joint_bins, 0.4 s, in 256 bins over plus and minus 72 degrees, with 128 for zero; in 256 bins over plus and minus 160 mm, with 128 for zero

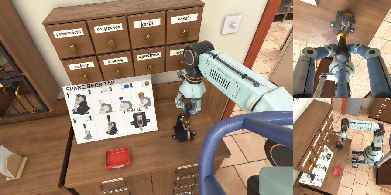R joints -7 6 69 -1 92 121, 466 48 215, 0 1 -100, -42 -91 -1, 23, tips 0 -20 146, 17 11 147, -16 9 146. Torso joints 109. Base. Camera 66 345 746, 69 -20 -69, -33 -94 -6

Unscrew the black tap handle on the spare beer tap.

128 129 127 128 129 43 14 128 131 126 124 125 125 132 126 125 128 128 128 128
